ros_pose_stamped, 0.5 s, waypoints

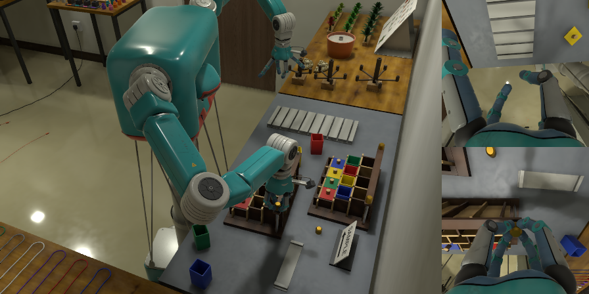R 380 -258 139, -1 -3 -100, -80 -60 2, 11, tips 0 -11 122, 12 0 123, 0 14 122, -13 0 122. L 325 385 229, -1 0 -100, 48 -88 0, 23, tips 0 18 123, 96 0 108, 0 -18 123, -92 0 112. Base. Camera 434 -1110 1045, -19 76 -62, 98 21 -5
right_pose: {position: {x: 0.3802, y: -0.2581, z: 0.1387}, orientation: {x: 0.893, y: -0.450, z: 0.005, w: 0.015}}
right_gripper: {position: 0.0114}
right_thumb: {thumb_x: 0.0000, thumb_y: -0.0108, thumb_z: 0.1222}
right_index: {index_x: 0.0121, index_y: 0.0000, index_z: 0.1228}
right_middle: {middle_x: 0.0000, middle_y: 0.0140, middle_z: 0.1219}
right_ring: {ring_x: -0.0128, ring_y: 0.0000, ring_z: 0.1221}
left_pose: {position: {x: 0.3252, y: 0.3854, z: 0.2295}, orientation: {x: -0.969, y: -0.246, z: 0.004, w: 0.001}}
left_gripper: {position: 0.0230}
left_thumb: {thumb_x: 0.0000, thumb_y: 0.0182, thumb_z: 0.1229}
left_index: {index_x: 0.0962, index_y: 0.0000, index_z: 0.1083}
left_middle: {middle_x: 0.0000, middle_y: -0.0182, middle_z: 0.1235}
left_ring: {ring_x: -0.0922, ring_y: 0.0000, ring_z: 0.1120}
base: {forward: 0.0000, left: 0.0000, turn_left: 0.000}

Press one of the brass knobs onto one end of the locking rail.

right_pose: {position: {x: 0.3800, y: -0.2572, z: 0.1272}, orientation: {x: 0.893, y: -0.449, z: 0.004, w: 0.014}}
right_gripper: {position: 0.0000}
right_thumb: {thumb_x: 0.0000, thumb_y: 0.0174, thumb_z: 0.0986}
right_index: {index_x: -0.0276, index_y: 0.0000, index_z: 0.0837}
right_middle: {middle_x: 0.0000, middle_y: -0.0247, middle_z: 0.0864}
right_ring: {ring_x: 0.0257, ring_y: 0.0000, ring_z: 0.0857}
left_pose: {position: {x: 0.3253, y: 0.3855, z: 0.2294}, orientation: {x: -0.969, y: -0.246, z: 0.004, w: 0.001}}
left_gripper: {position: 0.0227}
left_index: {index_x: 0.0964, index_y: 0.0000, index_z: 0.1081}
left_middle: {middle_x: 0.0000, middle_y: -0.0183, middle_z: 0.1234}
left_ring: {ring_x: -0.0956, ring_y: 0.0000, ring_z: 0.1089}
